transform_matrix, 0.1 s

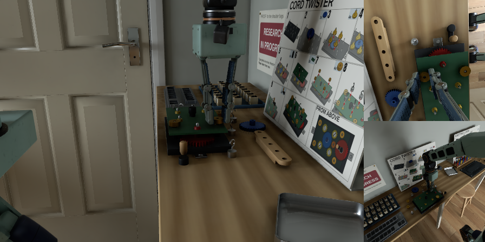R 525 46 67, 0 1 -100, -99 -13 0, 22. Base. Camera 401 -610 261, 7 95 -30, 100 -8 -2
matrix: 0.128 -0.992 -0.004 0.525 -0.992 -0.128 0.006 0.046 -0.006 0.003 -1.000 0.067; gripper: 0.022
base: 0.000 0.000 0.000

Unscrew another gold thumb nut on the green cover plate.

matrix: 0.579 -0.816 0.003 0.523 -0.816 -0.579 0.004 0.046 -0.002 -0.005 -1.000 0.067; gripper: 0.013
